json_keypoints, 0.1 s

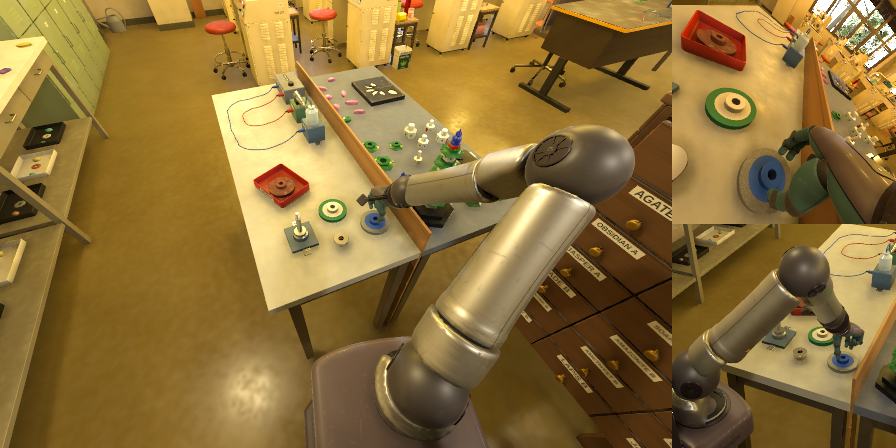R 570 -67 57, 0 0 -100, 100 7 0, 49, tips 15 15 124, 24 79 125, 6 79 125, -10 40 66, -21 39 60. Camera 17 143 734, 61 -8 -79, -13 -99 0
{"arm": {"points": [569.6, -67.8, 176.7, 535.6, -69.8, 56.6, 604.3, -65.0, 56.8], "thumb": [15.0, 15.0, 124.2], "index": [23.5, 78.9, 125.2], "middle": [5.9, 78.7, 124.8], "ring": [-9.6, 40.2, 66.2], "little": [-21.3, 39.0, 59.8]}}

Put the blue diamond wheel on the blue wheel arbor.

{"arm": {"points": [569.5, -67.7, 164.0, 541.4, -69.4, 44.0, 598.2, -65.4, 44.1], "thumb": [15.0, 21.0, 124.2], "index": [23.5, 75.9, 125.2], "middle": [5.9, 75.7, 124.8], "ring": [-9.6, 40.2, 65.2], "little": [-21.3, 39.0, 58.8]}}
